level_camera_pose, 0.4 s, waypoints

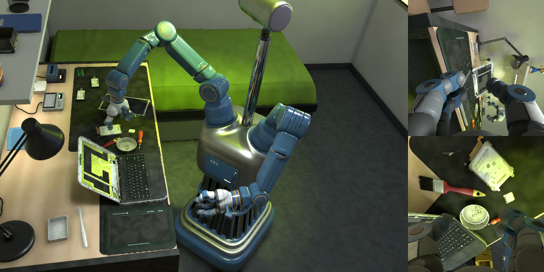R -278 1191 1389, -3 100 -3, 58 5 81, 67, tips 0 -46 115, 16 43 115, -15 44 116. L 102 1203 957, -97 20 -14, -20 -98 -1, 30, tips 0 27 116, 15 -26 117, -16 -25 117. Camera 1324, 6 67 74, 100 -9 0
R430798597497600497558505581067t500500500i500500500m500500500 L525801489403520486480402499030t500500500i500500500m500500500

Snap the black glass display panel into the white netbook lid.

R418801621505600498586497551032t500518494i500482495m500482494
